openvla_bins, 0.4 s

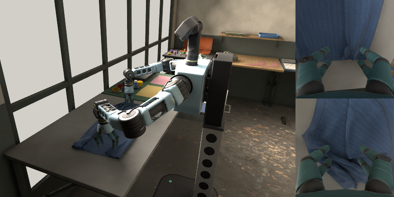R -139 32 1690, -1 94 33, 22 33 -92, 69, tips 19 -43 131, 19 42 131, -19 42 131, -19 -42 131. L -214 246 1218, 8 93 37, 94 6 -33, 69, tips 19 43 131, 19 -42 131, -19 -43 131, -19 42 131. Base. Camera 1512, 3 -91 -40

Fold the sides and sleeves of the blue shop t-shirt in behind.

123 127 122 135 113 124 133 128 133 128 128 124 128 128 124 128 128 132 128 118 122 135 128 128 128 133 128 123 128 128 132 128 128 132 128 128 124 128 128 128 128
